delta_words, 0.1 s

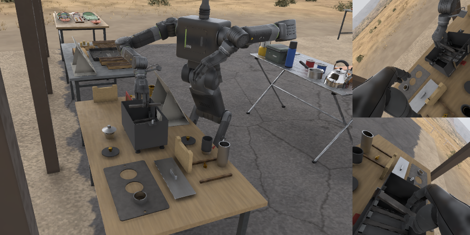R -137 658 1434, 1 100 1, 21 1 -98, 8, tips 15 34 124, 24 58 125, 7 58 125, -10 43 56, -22 42 51. L 160 439 1240, 0 100 0, 99 0 12, 96, tips 15 12 123, 21 -106 124, 4 -106 125, -13 -107 122, -28 -104 102. Base. Camera 883, 2 45 89, 100 -4 0

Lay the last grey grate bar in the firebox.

R right 15 down 4 near 47 tipnear 1 cw 8 close 8t503524490i497488495m498488494r500499500l500500500 L right 0 B500500500
